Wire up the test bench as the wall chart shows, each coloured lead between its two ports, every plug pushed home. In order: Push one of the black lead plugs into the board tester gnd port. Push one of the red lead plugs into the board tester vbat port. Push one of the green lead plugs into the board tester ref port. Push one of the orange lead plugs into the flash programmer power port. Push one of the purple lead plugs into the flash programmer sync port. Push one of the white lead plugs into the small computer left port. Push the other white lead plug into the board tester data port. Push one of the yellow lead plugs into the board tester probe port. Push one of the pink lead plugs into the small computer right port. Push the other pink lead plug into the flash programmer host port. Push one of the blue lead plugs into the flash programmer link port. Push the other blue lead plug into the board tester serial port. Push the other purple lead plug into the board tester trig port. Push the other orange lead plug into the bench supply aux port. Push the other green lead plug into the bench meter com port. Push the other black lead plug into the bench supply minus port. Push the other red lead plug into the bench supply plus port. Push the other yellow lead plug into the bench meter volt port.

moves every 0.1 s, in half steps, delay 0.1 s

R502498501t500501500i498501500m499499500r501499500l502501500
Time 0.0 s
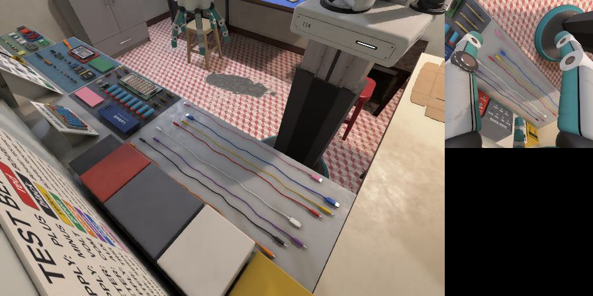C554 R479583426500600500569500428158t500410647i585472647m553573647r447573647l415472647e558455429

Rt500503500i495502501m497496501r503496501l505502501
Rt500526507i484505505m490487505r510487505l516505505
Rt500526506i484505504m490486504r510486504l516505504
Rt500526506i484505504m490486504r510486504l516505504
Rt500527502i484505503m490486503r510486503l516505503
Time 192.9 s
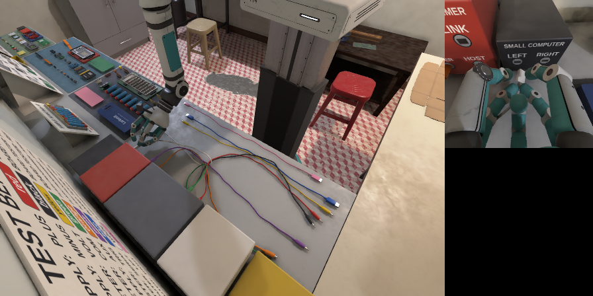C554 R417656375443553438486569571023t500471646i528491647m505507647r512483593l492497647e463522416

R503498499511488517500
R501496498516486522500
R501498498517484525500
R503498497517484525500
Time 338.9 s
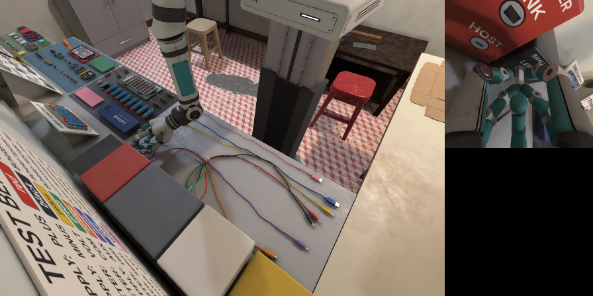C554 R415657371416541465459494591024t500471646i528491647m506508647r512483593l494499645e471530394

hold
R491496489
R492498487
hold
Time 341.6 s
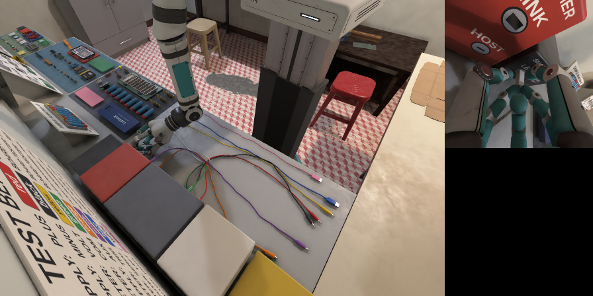C554 R415657369416541465460494591025t500471646i528491647m504510646r512483593l493500645e471530393

R500498506
R503498510l503500499
R504498508l504502498
Rl504504498
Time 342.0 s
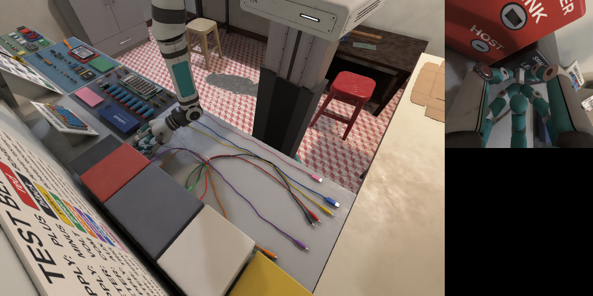C554 R415657370416540464459494591024t500471646i528491647m506508646r512483593l495497644e471530394

Rl503503498
Rl502503499
Rm500502500l496500500
Rl496499501
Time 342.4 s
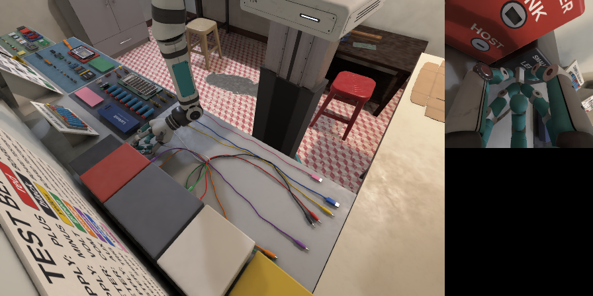C554 R415657370416540464459494591024t500471646i528491647m507508647r512483593l495497645e470530394

Rl496500501
Rl496500501
Rl496501501
hold
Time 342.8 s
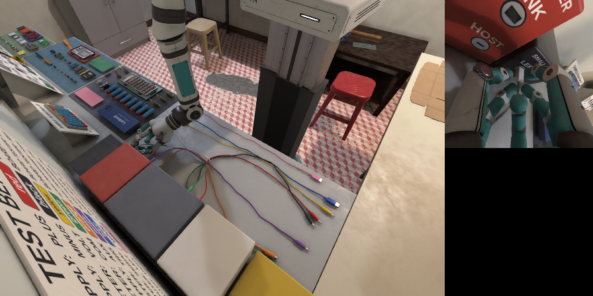C554 R415657371416540464459494591025t500471646i528491647m507509647r512483593l492495646e470530395

hold
hold
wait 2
R506496502
R509492503
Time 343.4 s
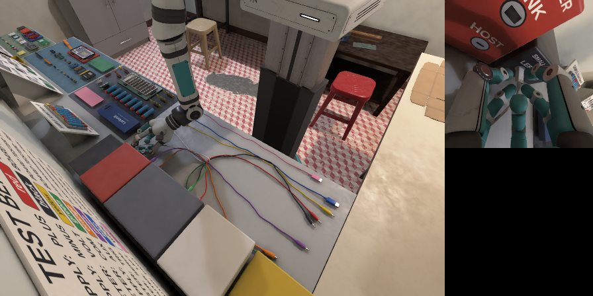C554 R415657371416540464459494591025t500471646i528491647m507510647r512483593l489496646e470530395

R516486503498502499500
R520482505497504497500
R525476507494506492500
R528472510490508486500
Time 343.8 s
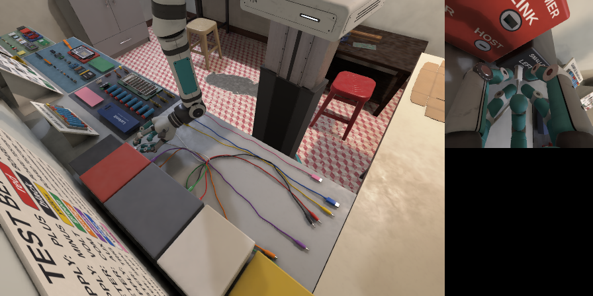C554 R419654372416541465460496592025t500471646i528491647m507510647r512483593l489496646e471527393

R529470514488512481500
R528470518484514478500
R525472519483518477500
R525476519483524477500
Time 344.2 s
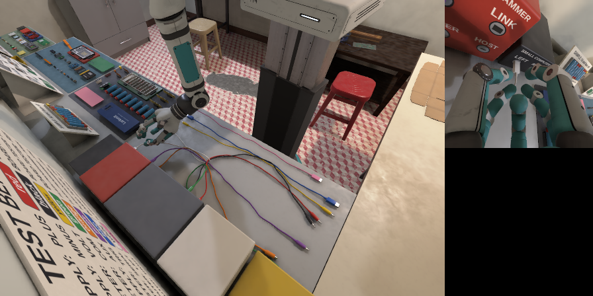C554 R425649375420550468470511595025t500471646i528491647m507510647r512483593l488496647e471517393

R524480517483528481500
R519484517484530484500
R518490517486532487500
R516494514486536491500
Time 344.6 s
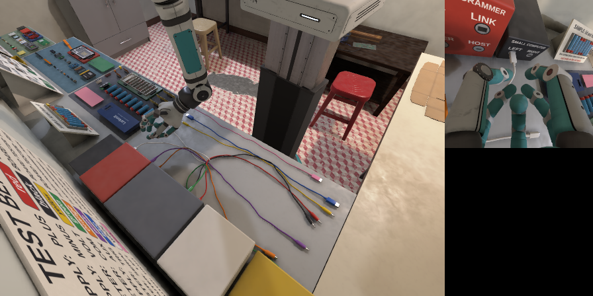C554 R429645378422558478492526596025t500471646i528491647m507510647r512483593l488496647e473508390

R518498515486536491500
R516496514486536493500
R516494516486538493500
R516496516486536493500
